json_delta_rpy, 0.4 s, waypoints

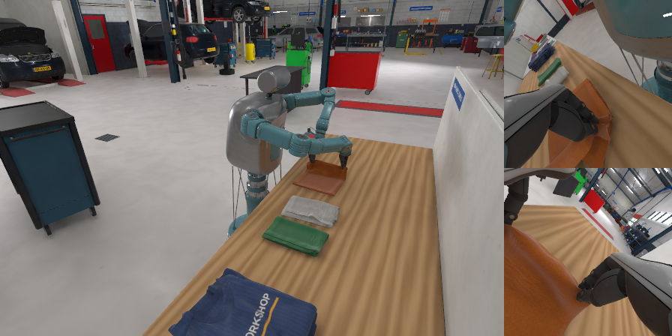R 541 27 880, 1 9 -100, 11 99 9, 1, tips 16 36 126, 22 52 126, 9 53 125. L 358 32 878, 1 11 -99, 12 99 11, 0, tips 13 -36 124, 22 -48 125, 5 -51 125. Base. Camera 704 -1514 1623, -39 80 -45, 90 43 -3

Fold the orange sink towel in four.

{"right": {"position": {"x": -1.1, "y": -9.3, "z": 8.0}, "rotation": {"roll": -0.5, "pitch": 0.3, "yaw": 0.1}, "grip": 0.00, "thumb": {"thumb_x": 5.1, "thumb_y": 42.9, "thumb_z": -22.9}, "index": {"index_x": -4.8, "index_y": -28.6, "index_z": -14.9}, "middle": {"middle_x": -3.6, "middle_y": -12.6, "middle_z": -7.1}}, "left": {"position": {"x": -0.9, "y": -8.1, "z": 9.3}, "rotation": {"roll": 1.5, "pitch": 0.0, "yaw": 0.0}, "thumb": {"thumb_x": 7.2, "thumb_y": -39.0, "thumb_z": -20.2}, "index": {"index_x": -4.3, "index_y": 25.0, "index_z": -14.3}, "middle": {"middle_x": -0.3, "middle_y": 12.8, "middle_z": -6.8}}, "base": {"forward": -0.4, "left": 0.1, "turn_left": 0.0}}
